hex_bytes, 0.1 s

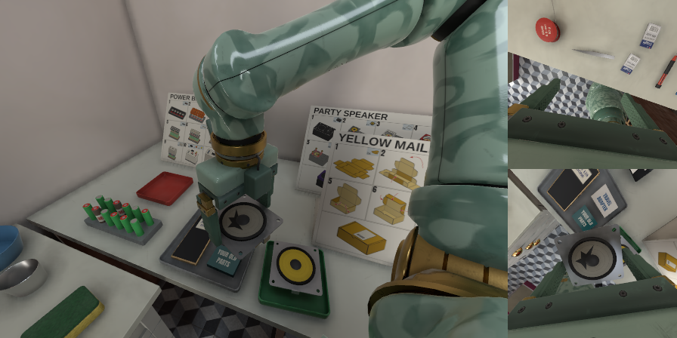R -19 244 217, 0 100 1, 71 -1 71, 102. L -426 308 -337, 0 100 1, 20 -1 98, 110. Base. Head -44 34. Camera 1265, 0 56 83, 100 0 0

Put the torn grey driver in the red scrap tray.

8008008008008008002A78008008008008008000008828478C0800800
